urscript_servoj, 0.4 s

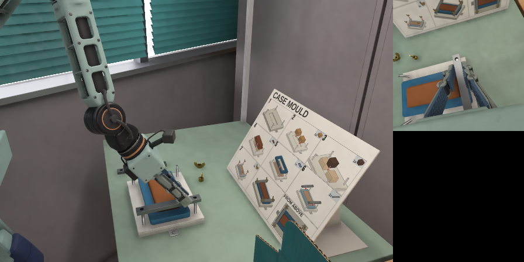R joints -9 36 -23 136 -35 -30 -149, 508 -71 82, 57 0 -82, 0 -100 0, 19. Torso joints 394. Base. Camera 341 -709 568, 28 86 -42, 95 -31 -1
servoj([-0.1571, 0.6291, -0.4082, 2.3705, -0.6162, -0.5280, -2.5967])
rq_move(220)
set_torso([0.394])
set_base([0.000, 0.000, 0.0000])

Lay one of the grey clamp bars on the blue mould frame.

servoj([-0.1621, 0.6753, -0.4110, 2.3598, -0.5936, -0.5596, -2.6062])
rq_move(255)
